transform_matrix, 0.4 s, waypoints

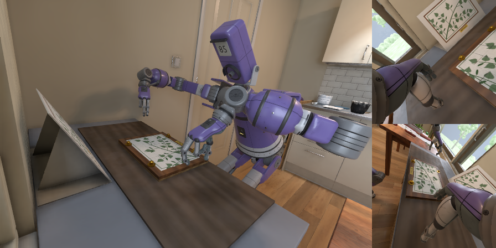R 481 -333 130, 0 0 -100, 36 93 0, 96, tips 15 -11 123, 24 105 124, 6 105 125, -10 40 66. L 511 207 116, 0 0 -100, -100 8 0, 59, tips 15 -10 124, 24 -84 126, 6 -84 125, -10 -40 66. Base. Camera 838 597 383, -54 -79 -30, -84 54 11
right matrix: -0.934 0.358 -0.005 0.481 0.358 0.934 0.003 -0.333 0.006 0.002 -1.000 0.130; gripper: 0.096; thumb: 0.015 -0.011 0.123; index: 0.024 0.105 0.124; middle: 0.006 0.105 0.125; ring: -0.010 0.040 0.066
left matrix: -0.085 -0.996 0.003 0.511 -0.996 0.085 0.000 0.207 0.000 -0.003 -1.000 0.116; gripper: 0.059; thumb: 0.015 -0.010 0.124; index: 0.024 -0.084 0.126; middle: 0.006 -0.084 0.125; ring: -0.010 -0.040 0.066
base: 0.000 0.000 0.000

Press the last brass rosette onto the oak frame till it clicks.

right matrix: -0.934 0.358 -0.005 0.481 0.358 0.934 0.002 -0.333 0.005 0.000 -1.000 0.130; thumb: 0.015 -0.011 0.124; index: 0.024 0.106 0.124; middle: 0.006 0.105 0.126; ring: -0.010 0.040 0.065
left matrix: -0.085 -0.996 0.002 0.499 -0.996 0.085 0.000 0.239 0.000 -0.002 -1.000 0.120; index: 0.024 -0.083 0.125; middle: 0.006 -0.083 0.125; ring: -0.010 -0.040 0.064
base: -0.001 0.000 0.000
